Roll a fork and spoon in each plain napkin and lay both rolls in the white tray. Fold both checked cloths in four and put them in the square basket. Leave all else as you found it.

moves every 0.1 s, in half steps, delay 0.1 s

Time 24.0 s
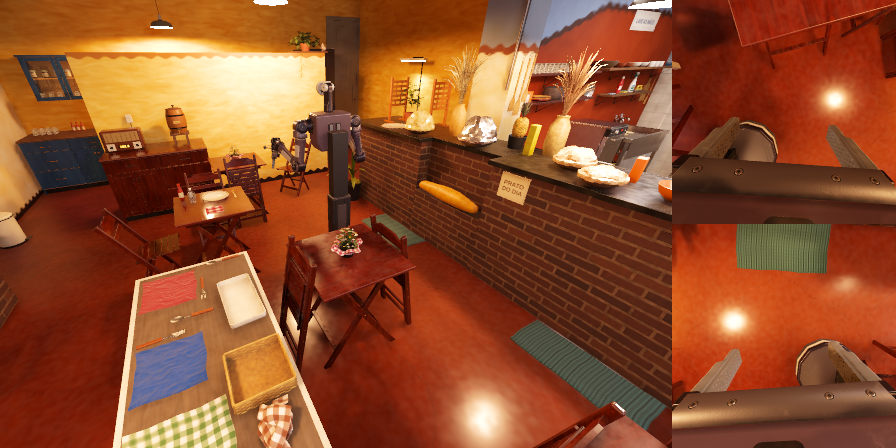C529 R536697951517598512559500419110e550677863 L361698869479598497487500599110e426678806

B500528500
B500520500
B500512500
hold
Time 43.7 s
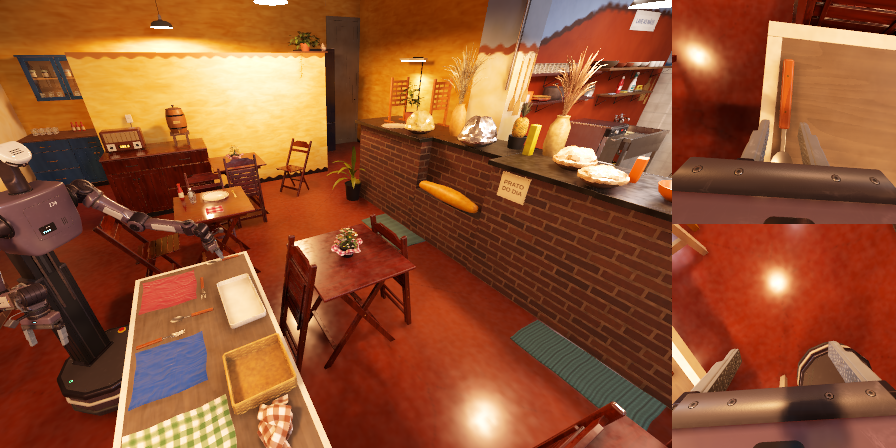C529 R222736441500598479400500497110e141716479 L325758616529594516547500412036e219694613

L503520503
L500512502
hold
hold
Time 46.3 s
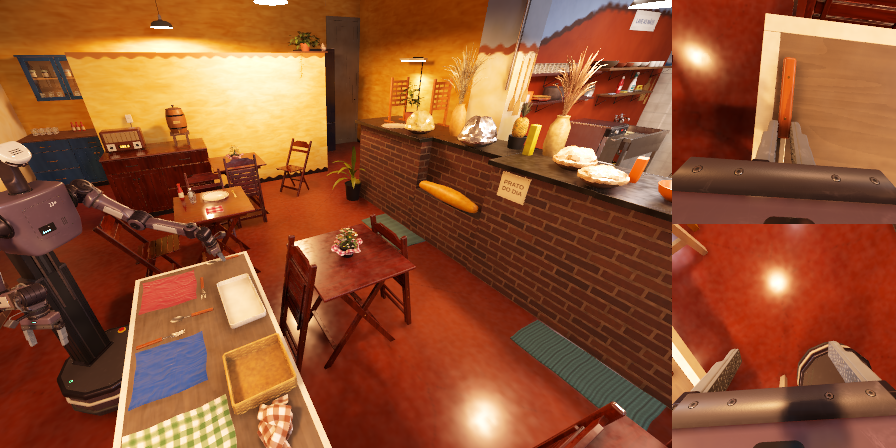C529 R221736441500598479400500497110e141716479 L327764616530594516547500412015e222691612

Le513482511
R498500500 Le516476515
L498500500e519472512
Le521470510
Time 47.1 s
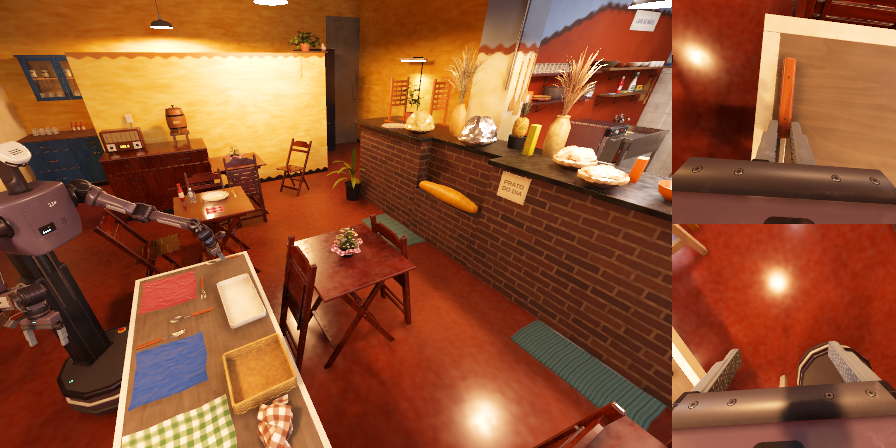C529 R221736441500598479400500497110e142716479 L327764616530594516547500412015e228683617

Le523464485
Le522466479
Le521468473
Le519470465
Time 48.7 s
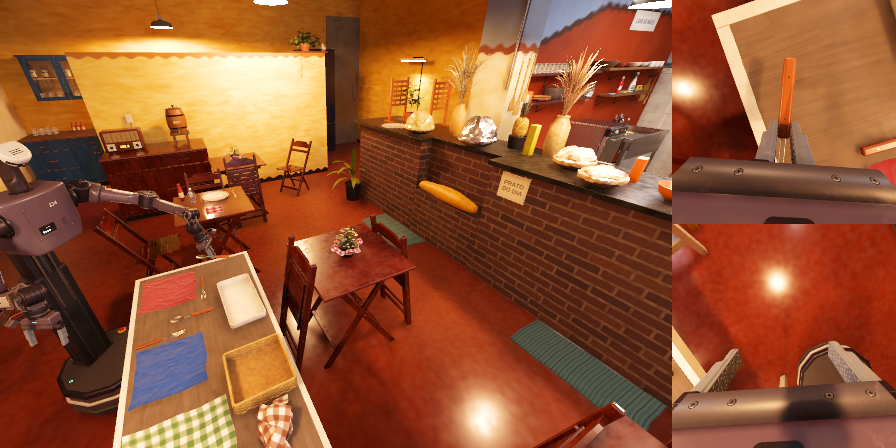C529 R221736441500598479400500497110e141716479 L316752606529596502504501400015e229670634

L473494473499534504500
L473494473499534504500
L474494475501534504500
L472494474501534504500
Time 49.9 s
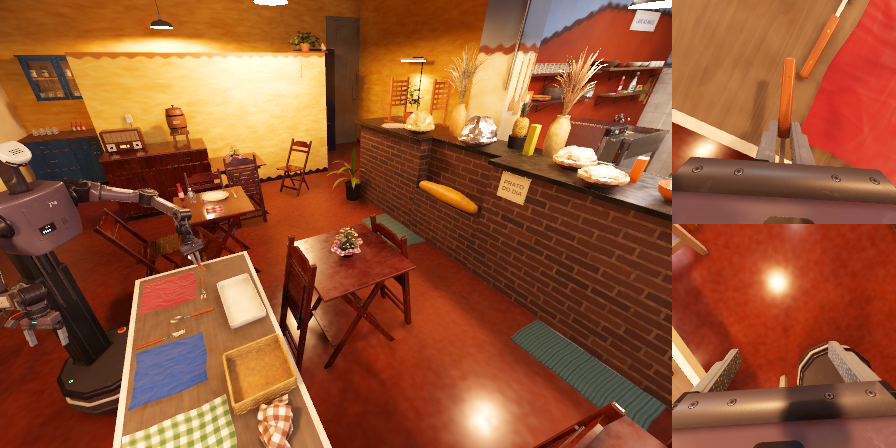C529 R221736441500598479400500497110e141716479 L300751589517597486433501425015e227668638

L473500473500534502500
L472498474502534502500
L473498473502534502500
L473500473502534502500
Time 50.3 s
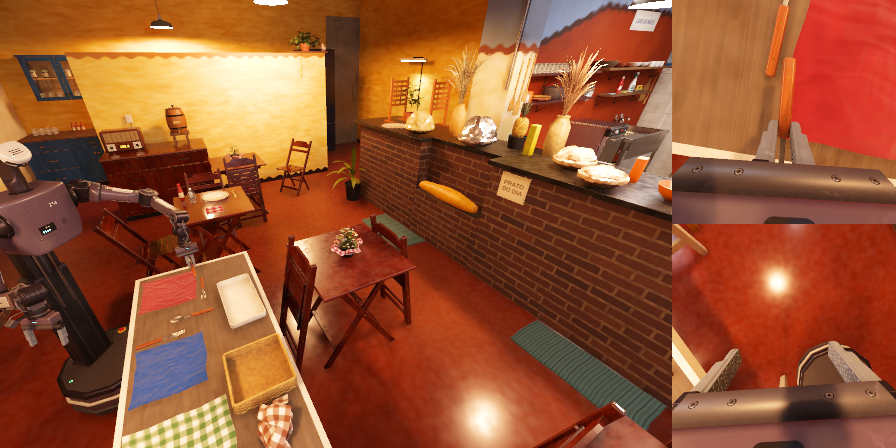C529 R221736441500598479400500497110e141716479 L294751582511598483414500448015e228668637

L473500473502534502500
L473500473500534500500
L473500473500534500500
L472500474502534502500
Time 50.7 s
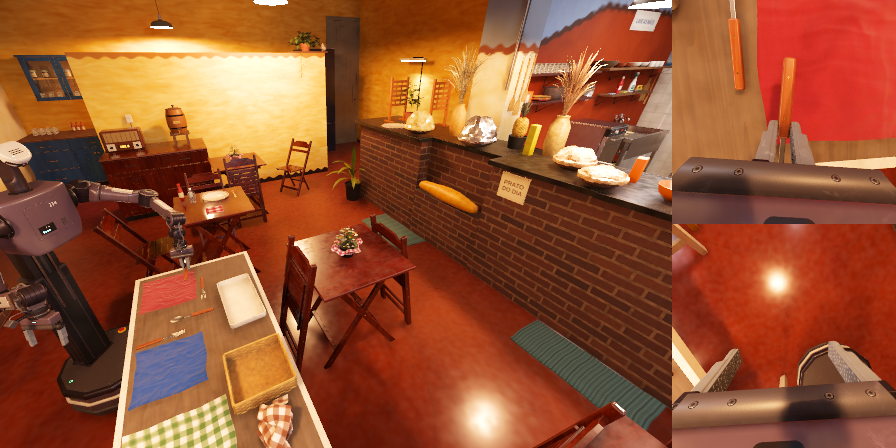C529 R221736441500598479400500497110e141716479 L289752577506598482404500472015e229668635

L474500475502534502500
L474502475498534502500
L476502477496534501500
L476502477496534501500
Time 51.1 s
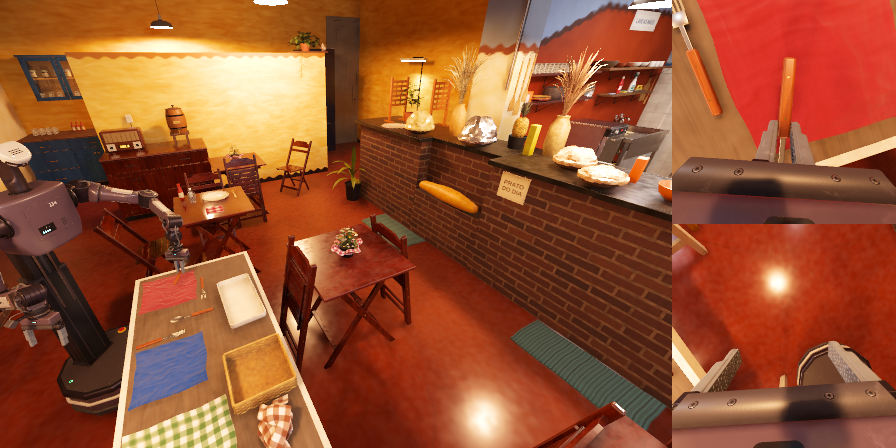C529 R221736440500598479400500497110e141716479 L283753571499598481400499499015e230667632

L476504477496534501500
L474504477496534501500
L474504477496534501500
L476504477498534500500
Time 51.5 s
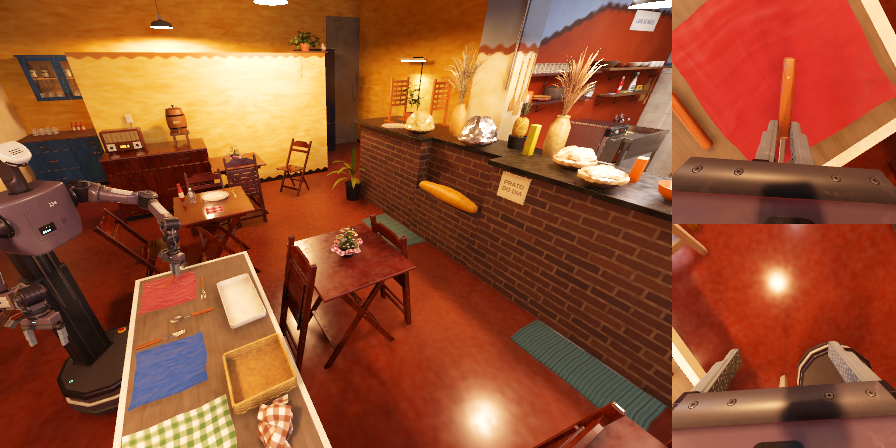C529 R221736441500598479400500497110e141716479 L278754566493598480403499525015e231668630

L475504479498534500500
L475504479497534503500e511492477
L474502477497534503500e513488475
L477502479496534501500e513486475
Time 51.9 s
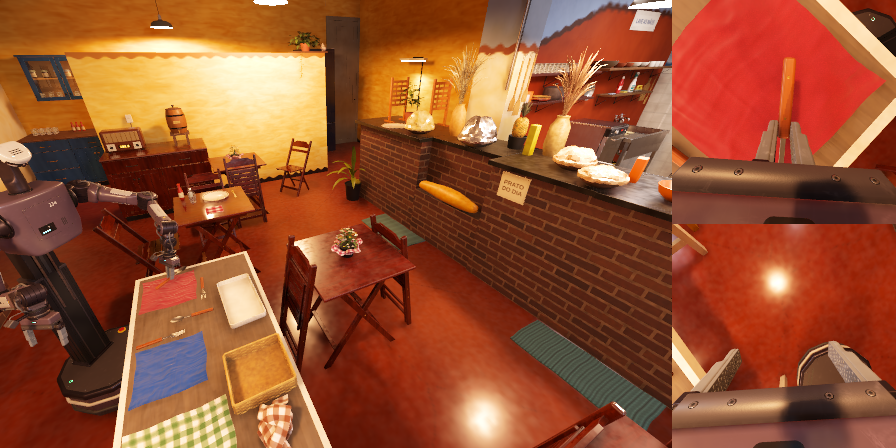C529 R221736441500598479400500497110e141716479 L273755561487597480413498550015e233667626

L477504479496534501500e513482475
L477504479496532501500e514480472
L475504479498534500500e513484468
R498498500 L477504479496534501500e511492467
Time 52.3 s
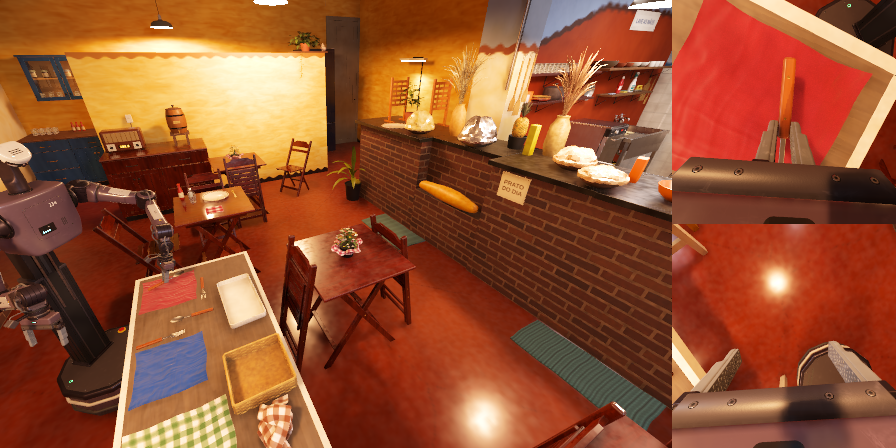C529 R221736440500598479400500497110e141716479 L268756556481596482429499570015e236663621

L481508478495534503500
L483512481494532508500
L486518483494526508500
L491522488495518507500
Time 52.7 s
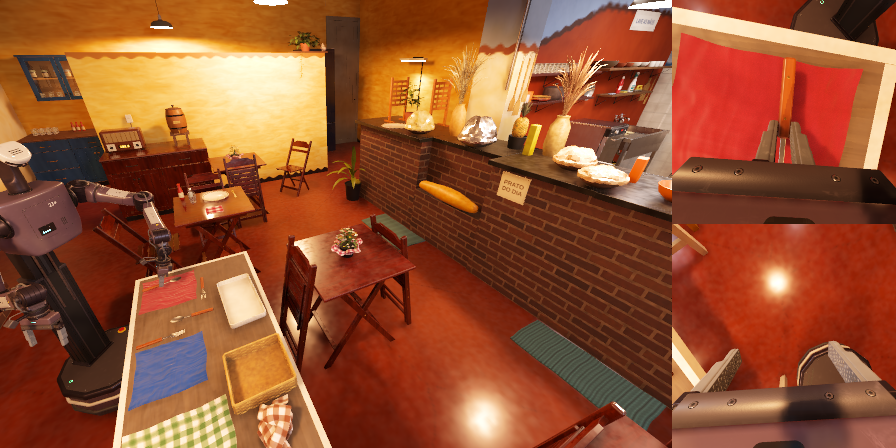C529 R221736440500598479400500497110e141716479 L265758551474595484447500585015e237662613

L492522494499510504500
L496516499500504500500
L498508502
L498502502
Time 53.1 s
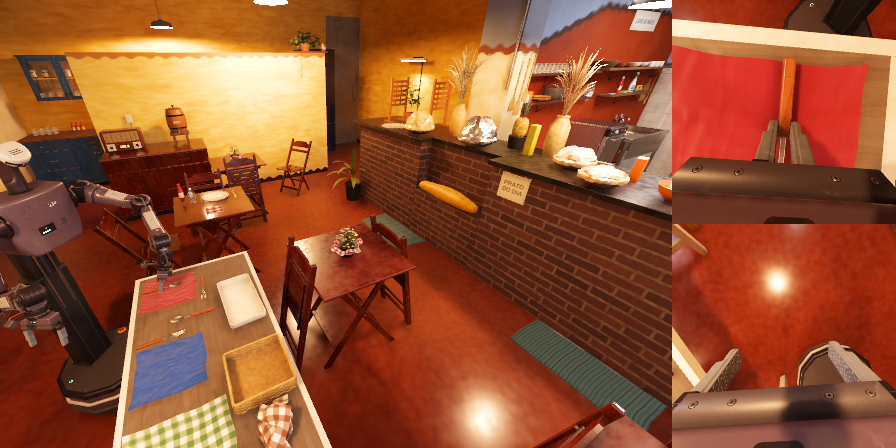C529 R221736440500598479400500497110e141716479 L264763549469594485455500589015e237665607

hold
hold
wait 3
L497496503
hold
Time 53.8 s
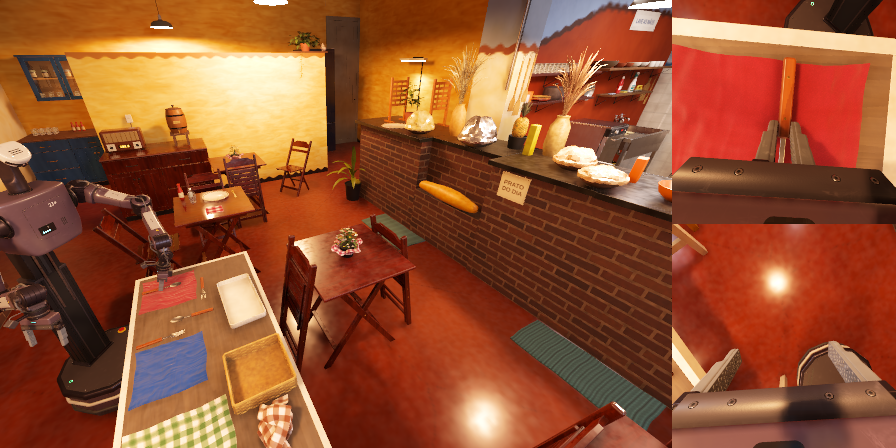C529 R221736440500598479400500497110e141716479 L264763549470594485455500589015e237665607

hold
hold
L498498502500500500517
hold
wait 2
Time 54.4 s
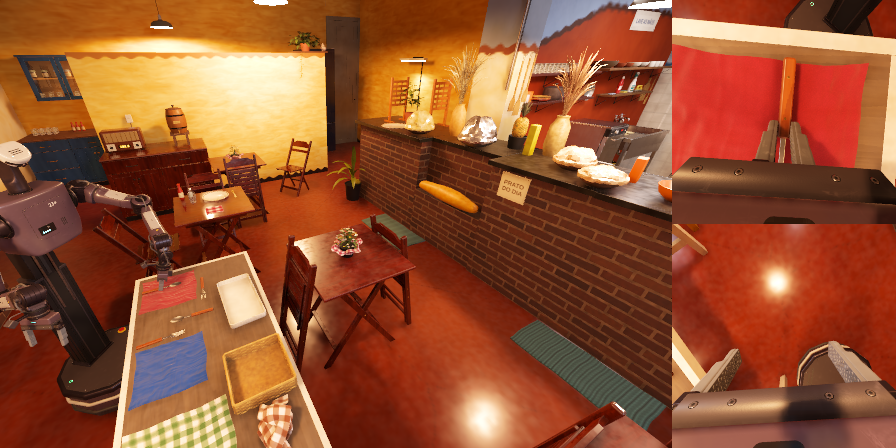C529 R221736440500598479400500497110e141716479 L264763549470594485455500589015e237665607

hold
hold
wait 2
L498484502
L503468503502500498503
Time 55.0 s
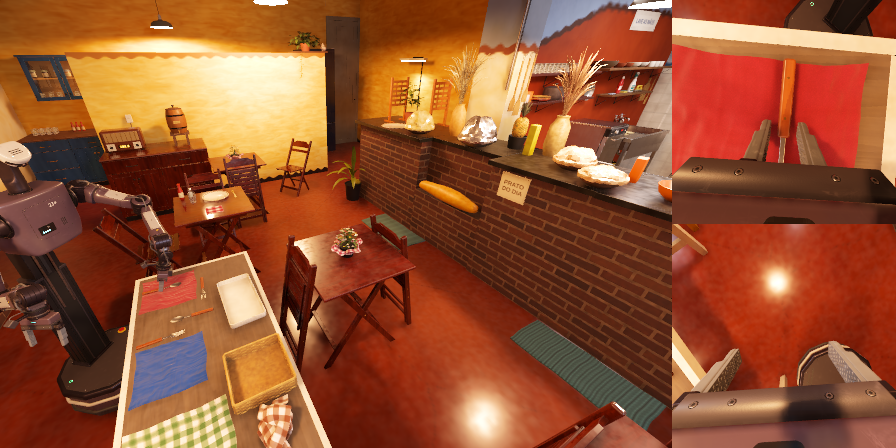C529 R221736440500598479400500497110e141716479 L264763549470594485455500589032e237665607

L512460506501496496500e507472511
L516464507501492496500e505470511
L524476507500480498500e505484505
L530488506498470500500
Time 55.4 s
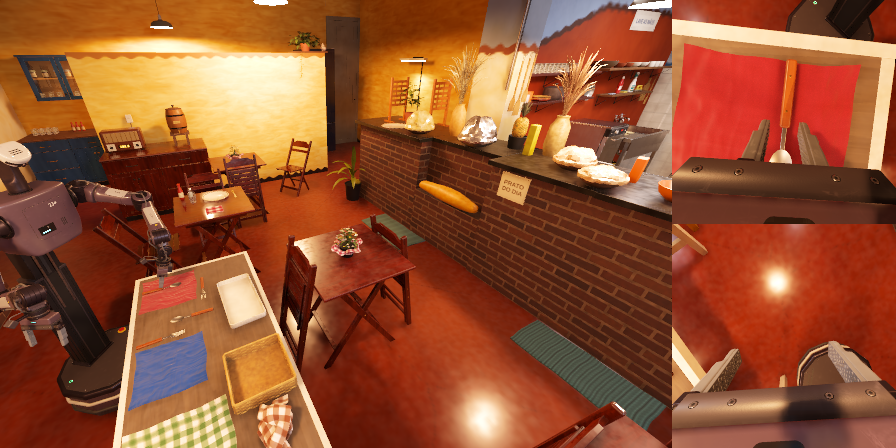C529 R221736440500598479400500497110e141716479 L266756550473595484452501588035e239660610

L534496505496468501500
L536500504496466501500
L536502504498466500500
L536500504498466500500
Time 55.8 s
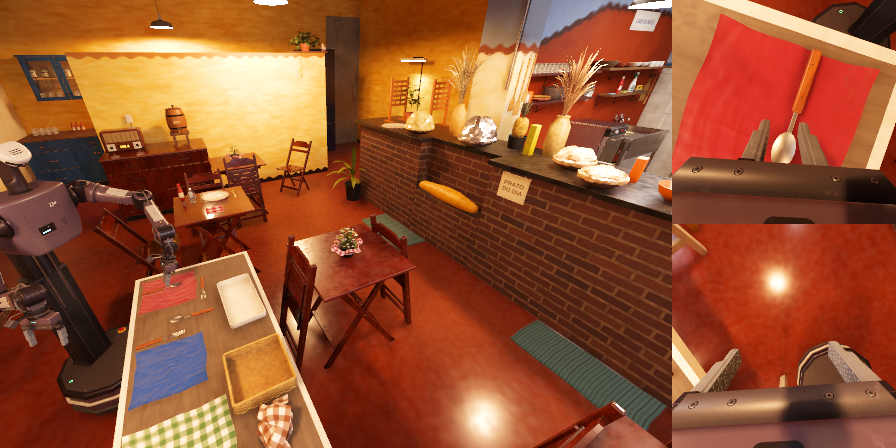C529 R221736440500598479400500497110e141716479 L274755551477594476432502574035e238660612

L536500504496466501500
L536502506496466501500
L536502504496466501500
L538500504498466500500
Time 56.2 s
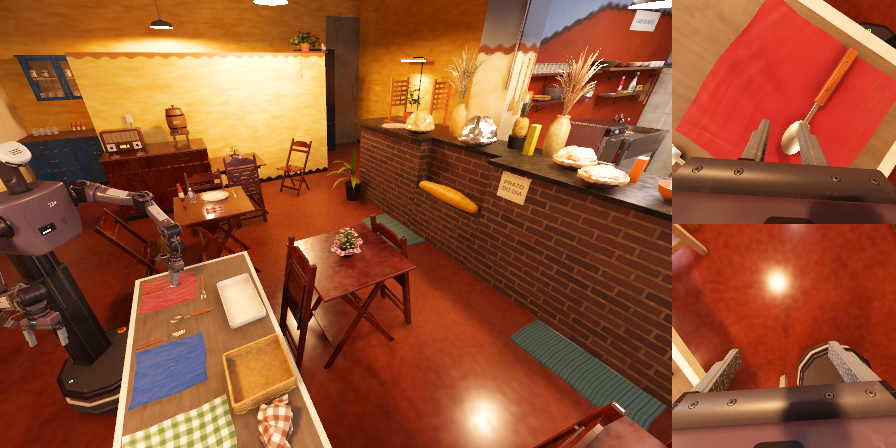C529 R221736440500598479400500497110e141716479 L283755552483594469416502554035e238662613

L536500504498466500500
L536500504496468501500
L536500506496468501500
L538500506498466500500
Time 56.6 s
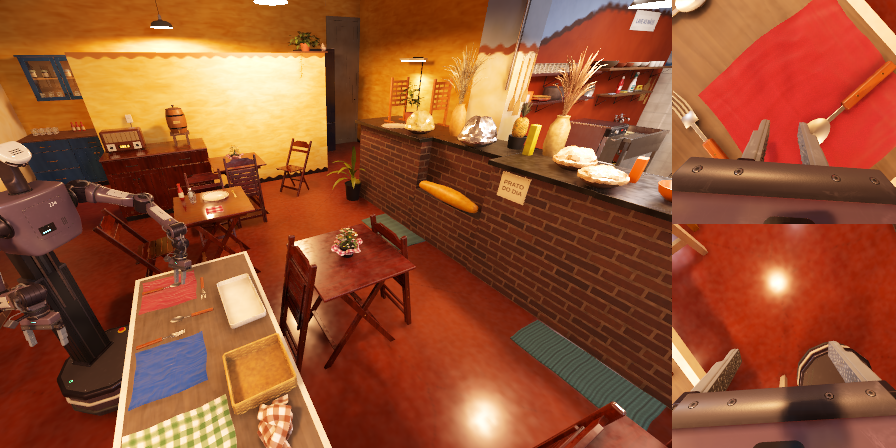C529 R221736440500598479400500497110e141716479 L291756552491593464405502530035e237664612

L536500506498466500500
L536500504498466500500
L536500506498466500500
L536498506496466501500
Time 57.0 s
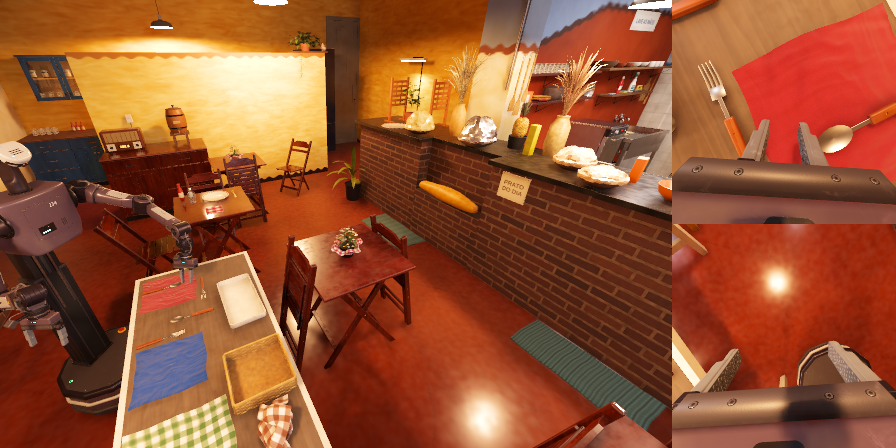C529 R221736440500598479400500497110e141716479 L300756553500592461400501504035e237666610

L536500506496466499500
L536500506498468498500
L535500509498468500500
L534498507498468500500
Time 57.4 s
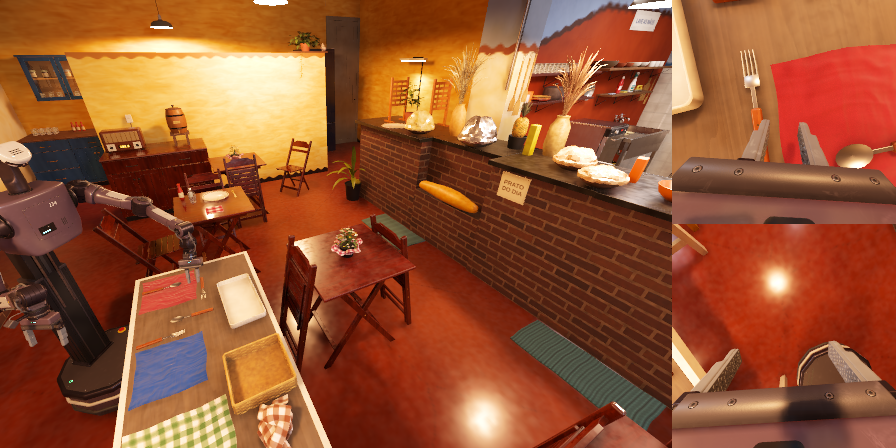C529 R221736440500598479400500497110e141716479 L309757554510591460402501479035e237667607

L526500504498474500500
L517498502498482500500
L505496503500490500500
L497496503
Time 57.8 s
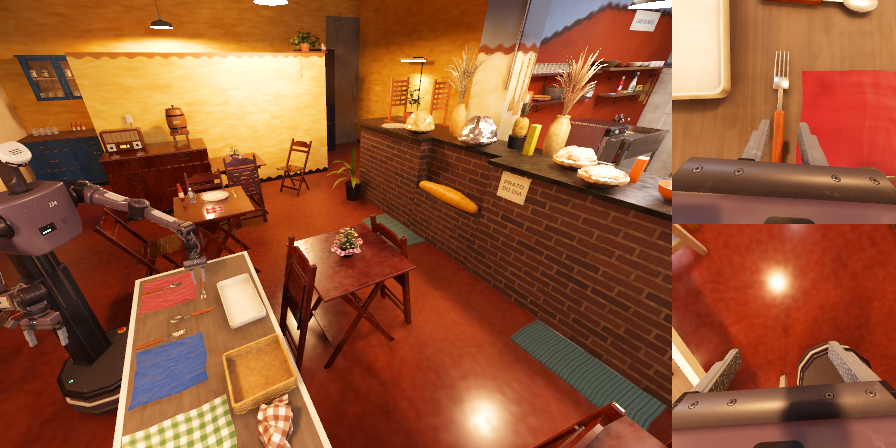C529 R221736440500598479400500497110e141716479 L316757555516591461408499461035e237667599

hold
hold
hold
hold
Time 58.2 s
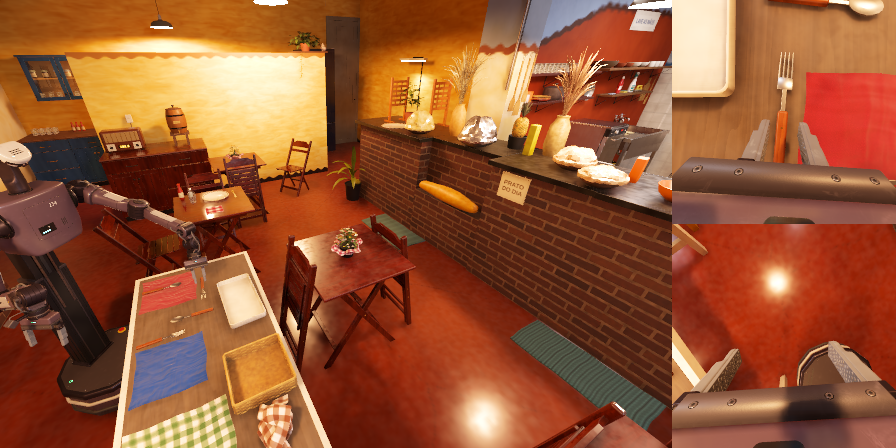C529 R221736440500598479400500497110e141716479 L317757555517591462409500458035e237667599

L490496500
hold
hold
hold
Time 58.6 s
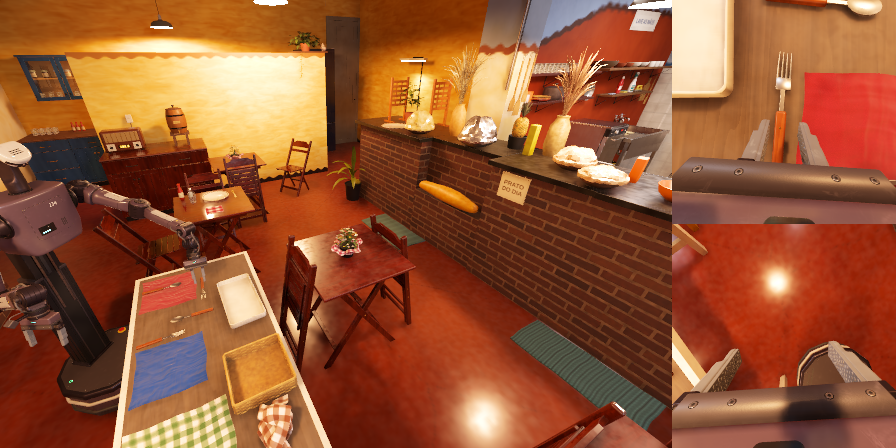C529 R221736440500598479400500497110e141716479 L316757555517591462409500458035e237667600

L492498502
hold
hold
L496502501
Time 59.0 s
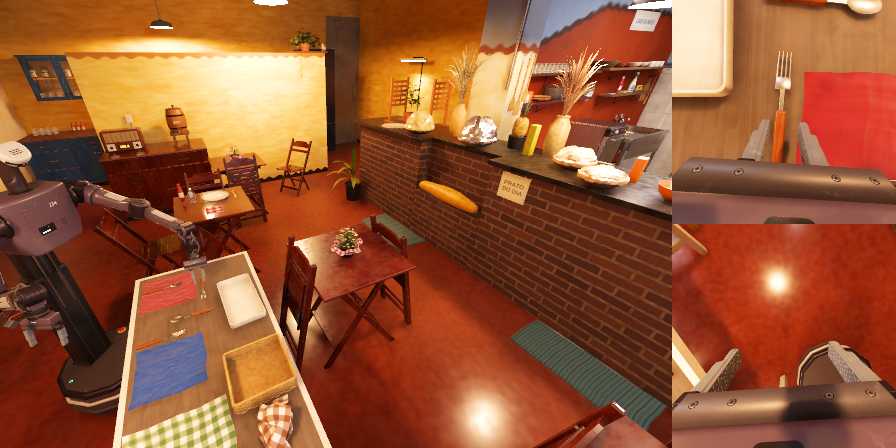C529 R221736440500598479400500497110e141716479 L316757555517591462409500458035e237667601

L495512497e498500462
L497518495e495504452
L501516496e491506451
L505512495500500498500e492508465
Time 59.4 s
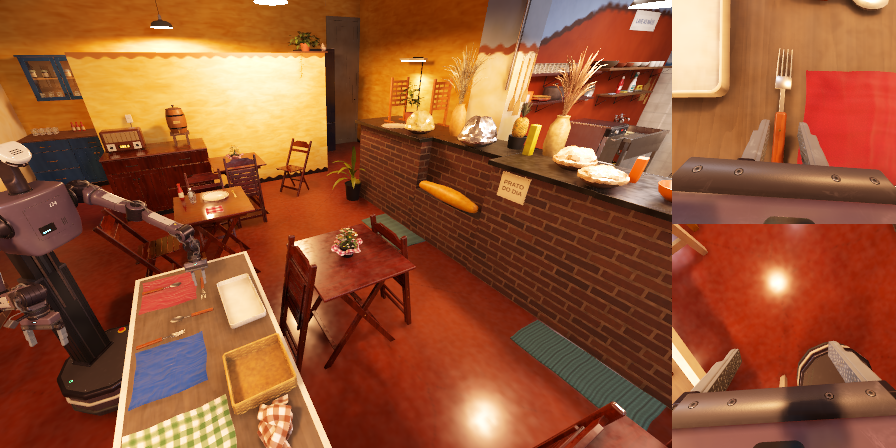C529 R221736440500598479400500497110e141716479 L317761554517591462409499458035e236668595

L499512496e492512483
L494512499e493514489
L494506499e494510491
L494502501e497506495
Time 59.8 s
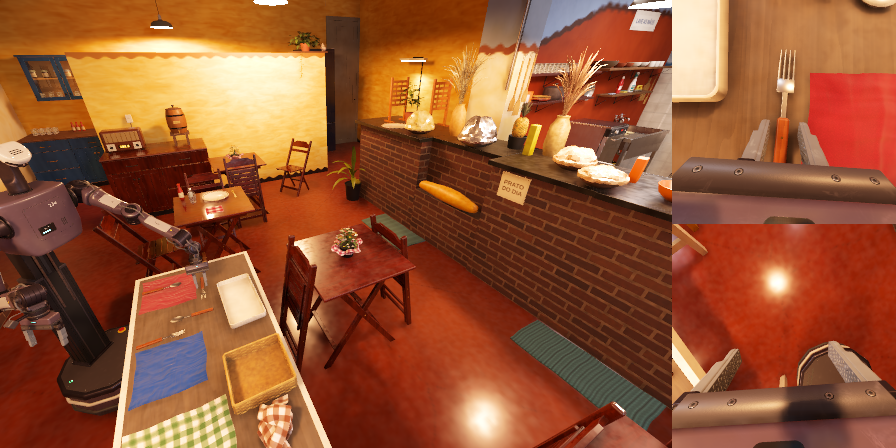C529 R221736440500598479400500497110e141716479 L318764553517591461409500459035e235670590

hold
hold
hold
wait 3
L493496504
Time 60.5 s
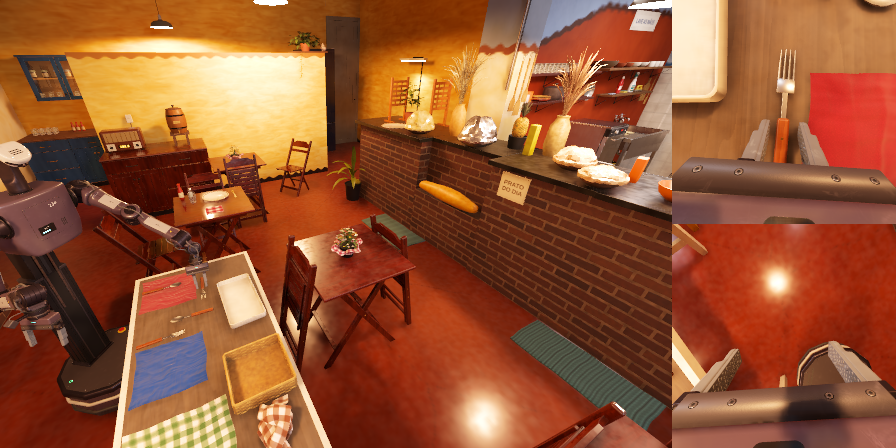C529 R221736440500598479400500497110e141716479 L318764553518591461409500459035e234670589

hold
hold
L495496503500500500493
hold
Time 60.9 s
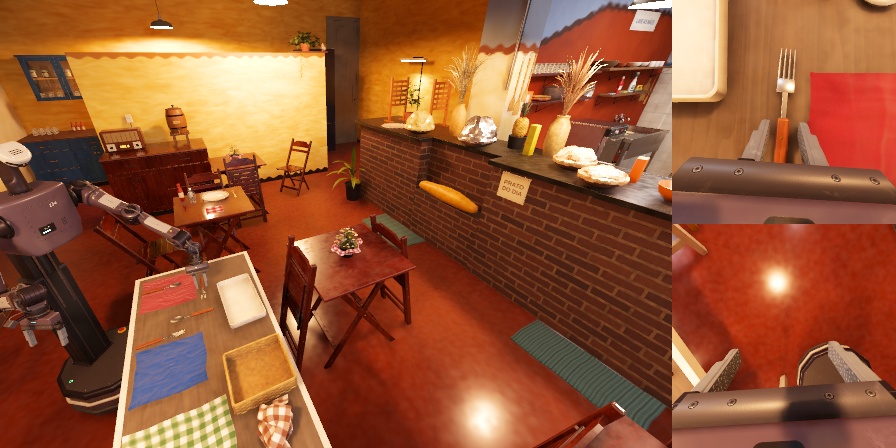C529 R221736440500598479400500497110e141716479 L318764553517591461409500459035e234670589

hold
L492496502500500500493
hold
L492496502500500500493
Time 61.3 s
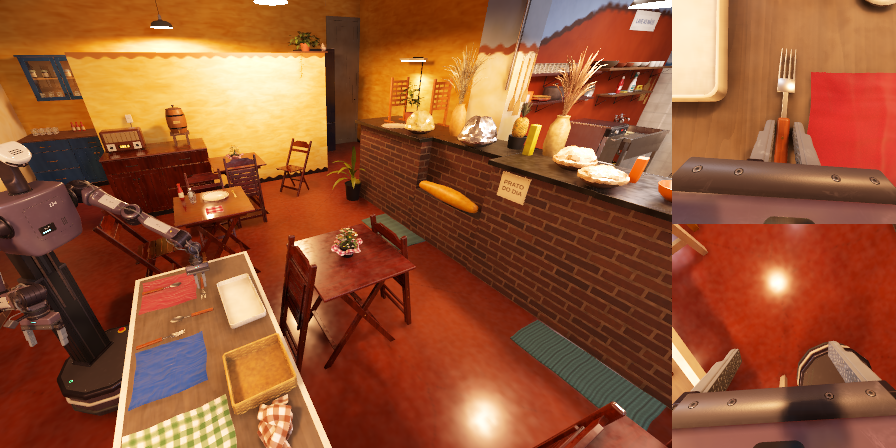C529 R221736440500598479400500497110e141716479 L318764553517591462409500459023e234670589

hold
L495496503500500500494
hold
L492496502500500498494
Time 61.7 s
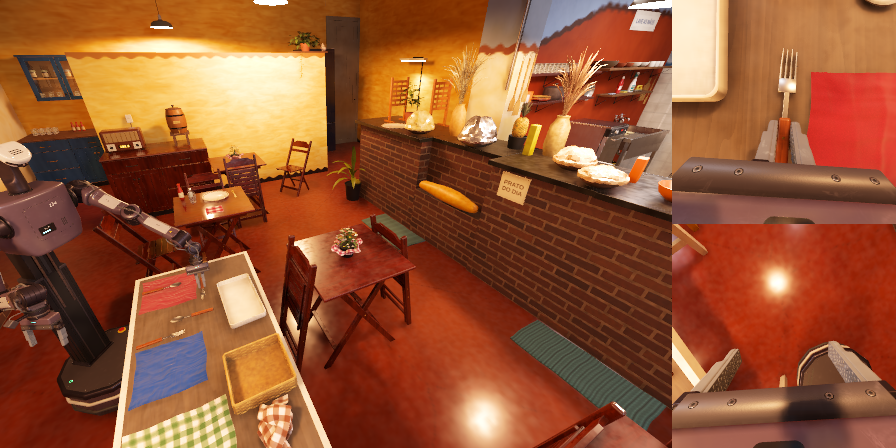C529 R221736440500598479400500497110e141716479 L318764553517591462409500459015e234670589

hold
hold
hold
hold
L493482506
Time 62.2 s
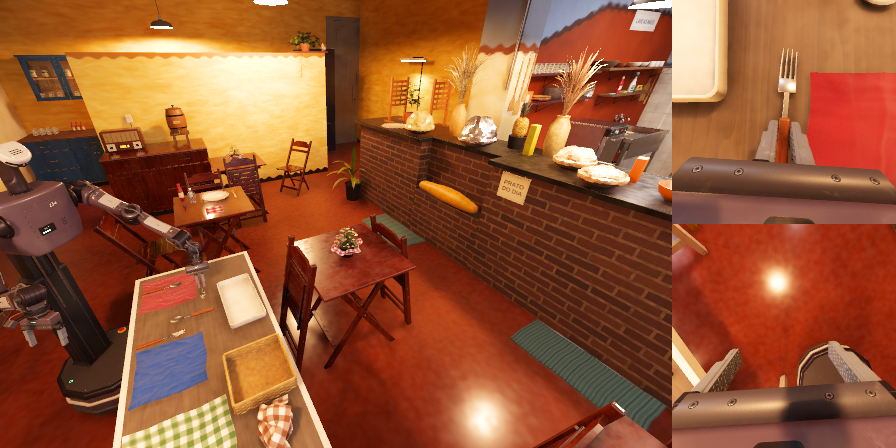C529 R221736440500598479400500497110e141716479 L318764553518591462409500459015e234670589

L489470507e507484513
L483472506498498500500e508488525
L479472505498500502500e507496539
L480470504e504502552
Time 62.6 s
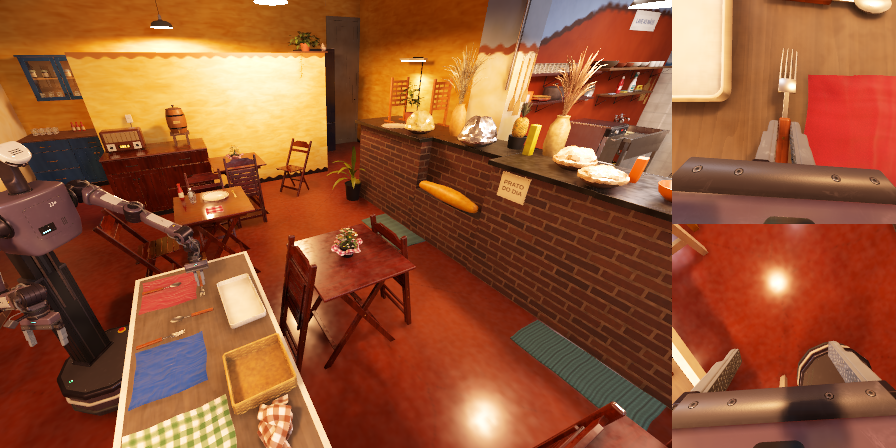C529 R221736440500598479400500497110e141716479 L317760553518590461409500458015e236668593

L482470504e499508560
L476474503500488500500e490526574
L469480501500476500500e478538577
L467484499500470498500e473538563
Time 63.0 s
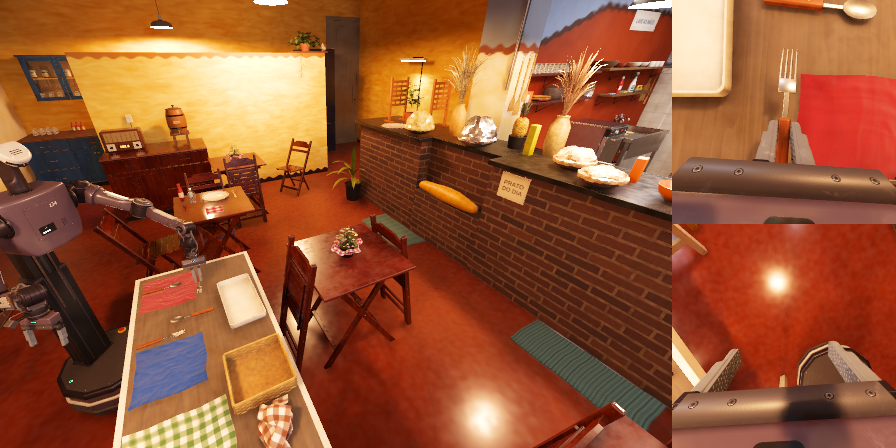C529 R221736440500598479400500497110e141716479 L314755554518591462411499455015e235671609

L464490496500468500500e473534545
L461494492498468500500e475530534
L461498492498468500500
L462498496500468500500
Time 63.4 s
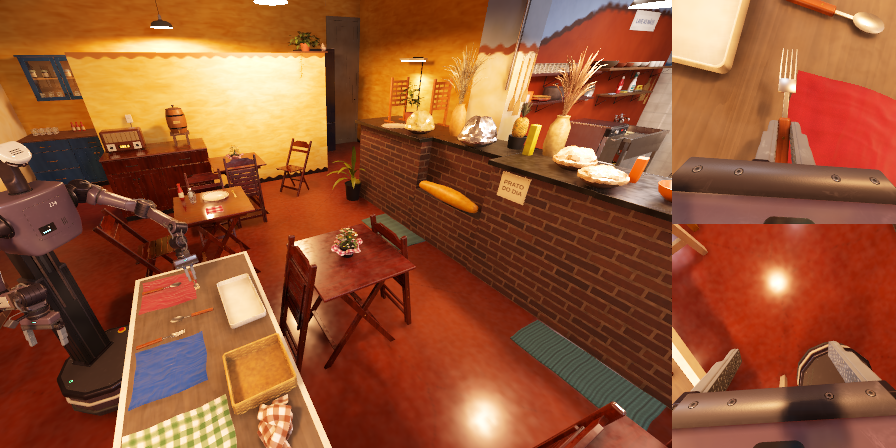C529 R221736441500598479400500497110e141716479 L308753554526591467422500437015e229679622

L462496496500468500500
L462496496500468500500
L462498496500468500500
L462498496500466500500
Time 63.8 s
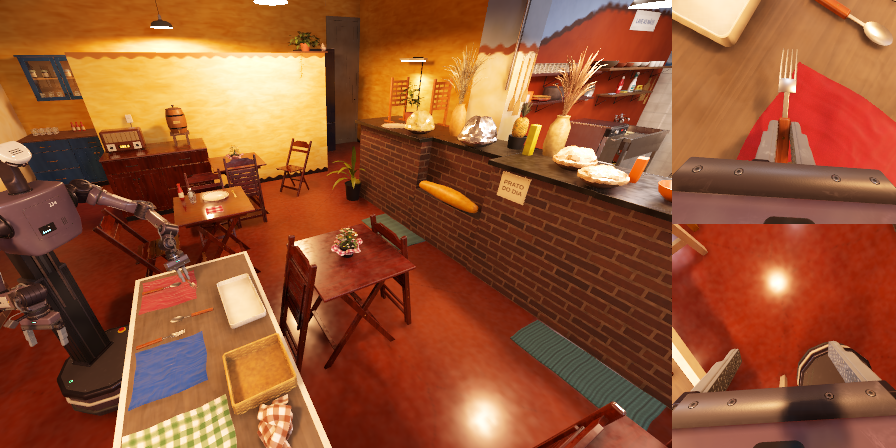C529 R221736440500598479400500497110e141716479 L299752553534591475443500418015e224684626

L460498497500466500500
L460496497500468500500
L461496499500468500500
L461498499500468500500
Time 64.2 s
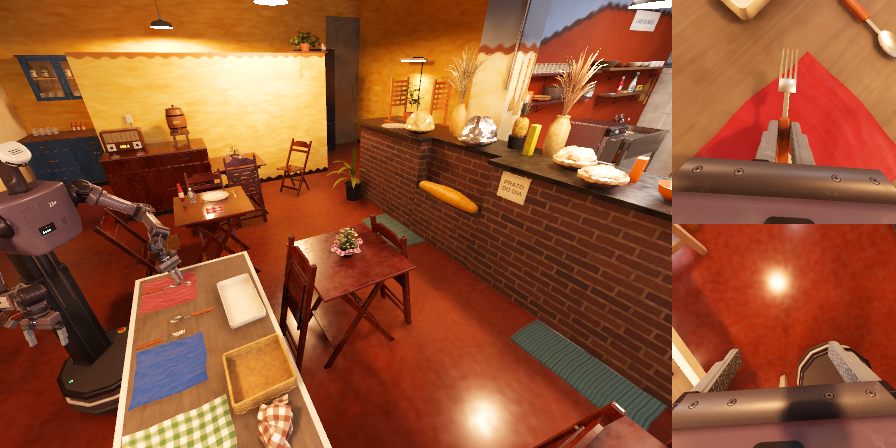C529 R221736440500598479400500497110e141716479 L291752552540591485465500406015e220688627

L460498497500468500500
L460498497500468500500e492518475
L460498497500468502500
L460498497500466502500
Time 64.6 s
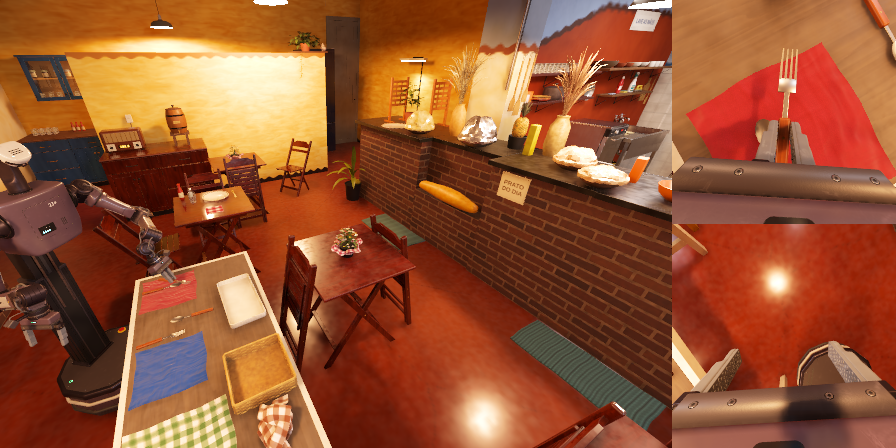C529 R221736440500598479400500497110e141716479 L283751552542591494487499401015e217693624

L461498499500466500500
L461496499500468500500e465544446
L460494495500468498500e432564427
L458498497502466500500e413564423
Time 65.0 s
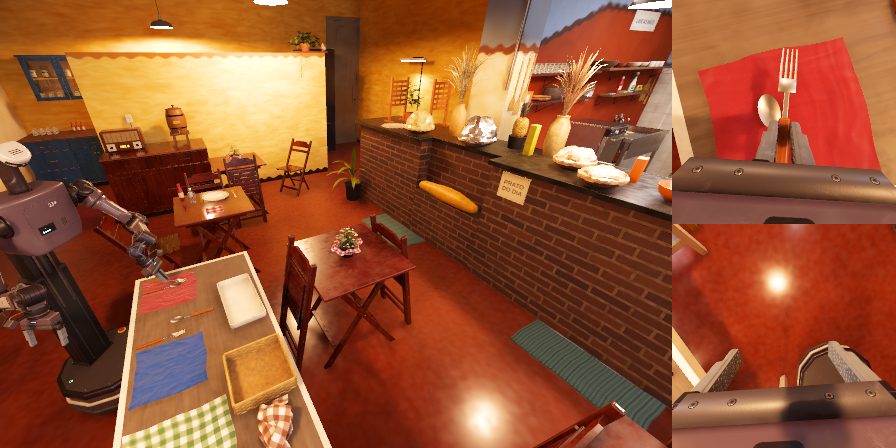C529 R221736440500598479400500497110e141716479 L274751551541591505515499401015e212701615

L457500501502466502500e421546440
L459502501502470500500e450524470
L467508501502474500500e474514492
L480512500500484500500
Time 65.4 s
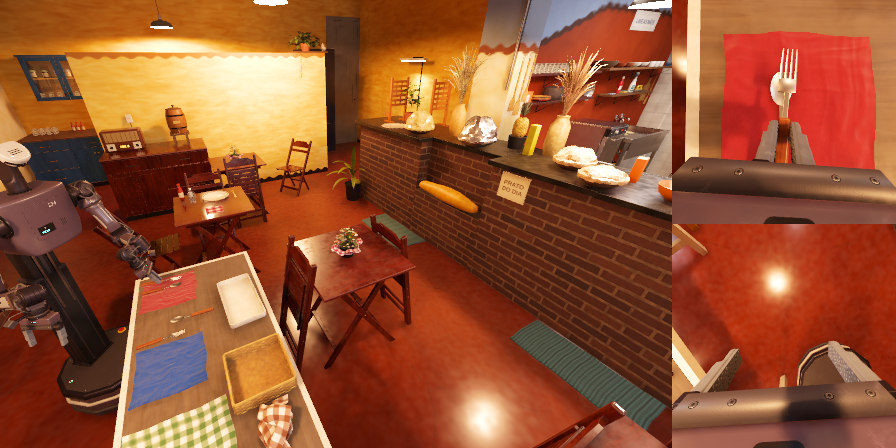C529 R221736440500598479400500497110e141716479 L265751550539591516539500408015e195712602

L492514502
L498510502
hold
hold
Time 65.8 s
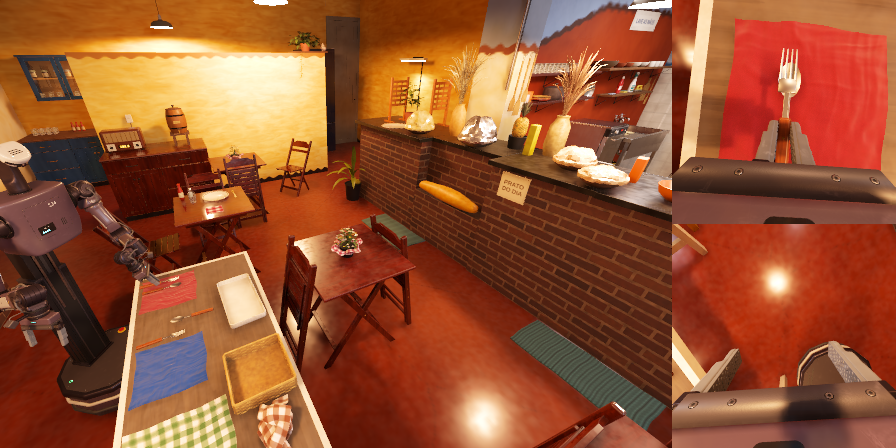C529 R221736440500598479400500497110e142716479 L263754550538591519545500411015e194712604

hold
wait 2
L502500500
hold
hold
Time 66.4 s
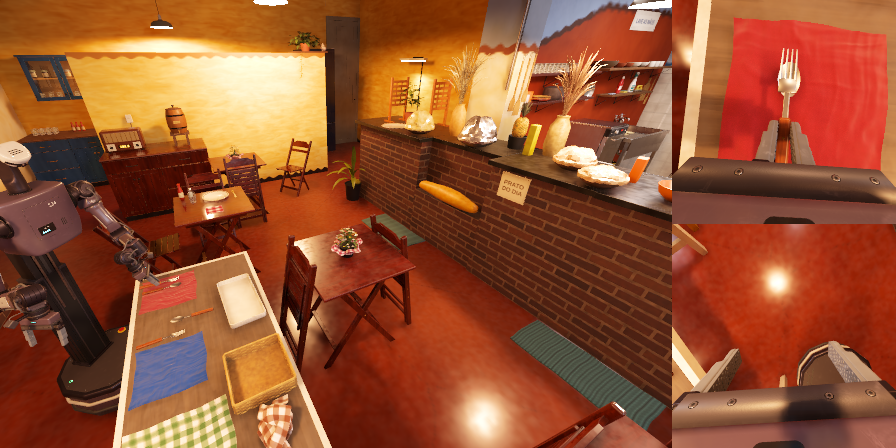C529 R221736440500598479400500497110e142716479 L263754550537591519545500411015e195712604

hold
L500504502
L500510502
L500516502
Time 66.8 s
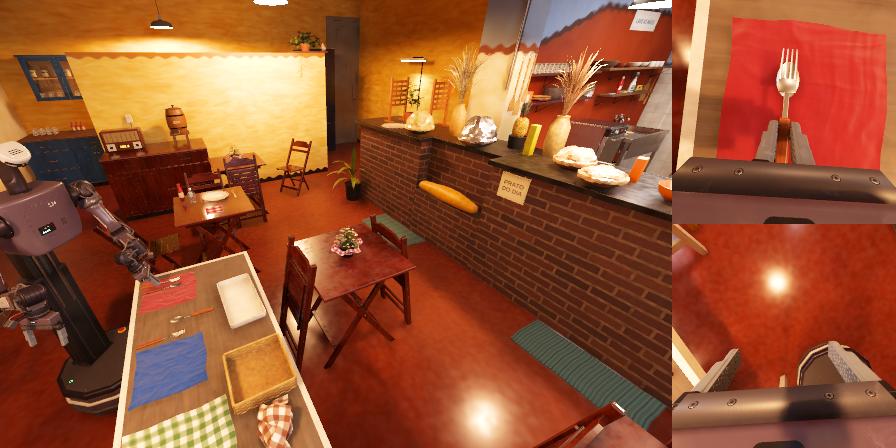C529 R221736440500598479400500497110e142716479 L263755550537591519545500411015e195712604

L500518502500498500500
L500514502
L500510502
L498508500
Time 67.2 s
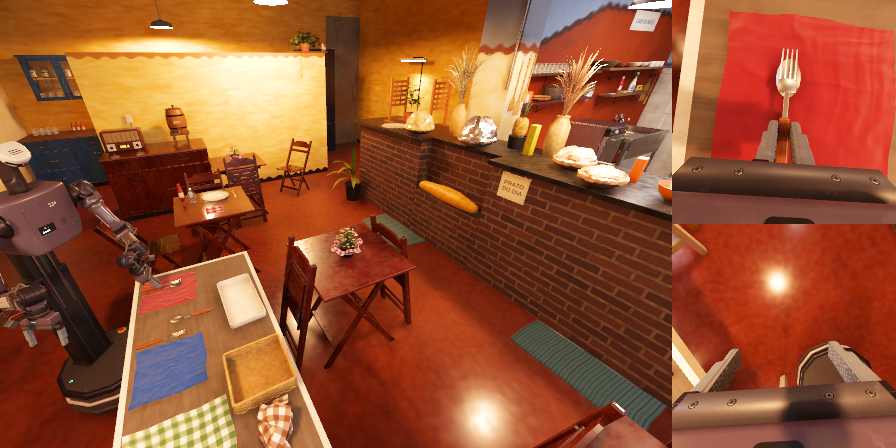C529 R221736440500598479400500497110e142716479 L264759550537591520546500411015e199710607

L498504500
hold
hold
L498498502500500498517
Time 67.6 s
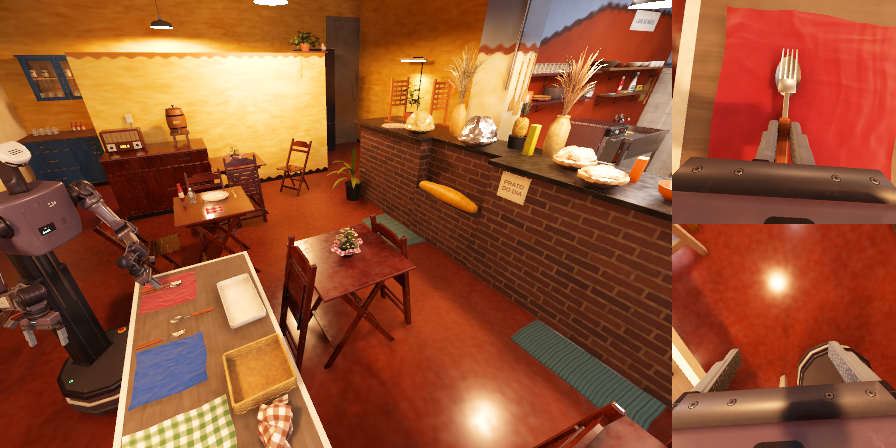C529 R221736440500598479400500497110e142716479 L264760550537591519546500411015e200709608

hold
hold
hold
hold
